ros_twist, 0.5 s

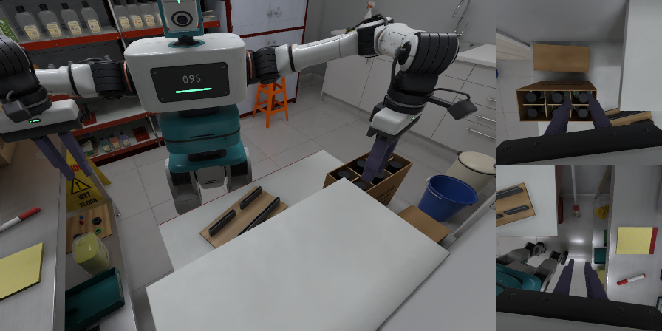R 309 -300 234, 0 0 -100, 20 -98 0, 26. L 461 395 224, 0 0 -100, 47 -88 0, 40. Base. Camera 785 29 586, -75 14 -65, 21 98 -2

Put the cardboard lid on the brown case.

right_twist: {linear: {x: 0.000, y: 0.000, z: 0.000}, angular: {x: 0.00, y: 0.00, z: 0.00}}
right_gripper: {position: 0.026}
left_twist: {linear: {x: 0.050, y: 0.144, z: 0.002}, angular: {x: 0.00, y: 0.00, z: 1.28}}
left_gripper: {position: 0.117}
cmd_vel: {linear: {x: 0.000, y: 0.000}, angular: {z: 0.000}}
